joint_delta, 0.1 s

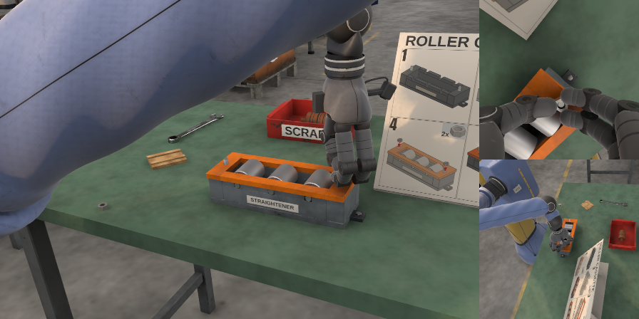R joints 132 47 -127 115 -74 23 -80, 682 -315 924, 0 0 -100, -60 -80 0, 3, tips 0 -14 158, 15 11 160, -15 12 161. Torso joints 514. Base. Camera 63 -713 1306, 63 65 -42, 69 -72 -8

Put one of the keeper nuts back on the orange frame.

R491504511496492497746497t500504498i500497498m500496498 T499 B500500500
